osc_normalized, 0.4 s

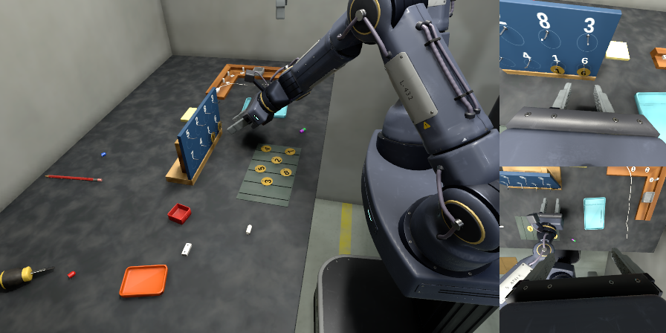R 406 -322 345, 0 0 -100, 0 -100 0, 110. L 531 -198 63, 76 -9 -64, -13 -99 0, 43. Camera 355 554 577, 14 -74 -66, -99 -14 -5

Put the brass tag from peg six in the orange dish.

[0.000, 0.000, 0.000, 0.000, 0.000, 0.000, -1.00, 0.137, -0.017, -0.046, 0.000, 0.000, 0.000, 0.22]
